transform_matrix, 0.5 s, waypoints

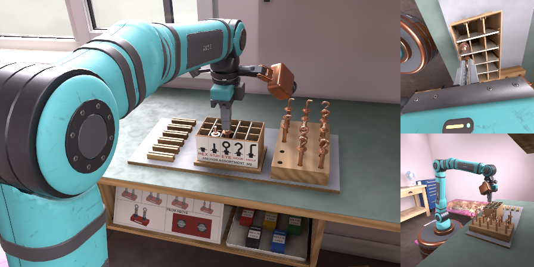R 703 -107 141, 0 0 -100, 100 -9 0, 6. Base. Camera -90 -241 613, 82 21 -53, 21 -98 -6
matrix: 0.089 0.996 -0.002 0.703 0.996 -0.089 0.003 -0.107 0.003 -0.002 -1.000 0.141; gripper: 0.006
base: 0.000 0.000 0.000

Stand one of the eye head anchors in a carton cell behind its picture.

matrix: 0.093 0.996 -0.002 0.703 0.996 -0.093 0.003 -0.108 0.003 -0.002 -1.000 0.129; gripper: 0.000
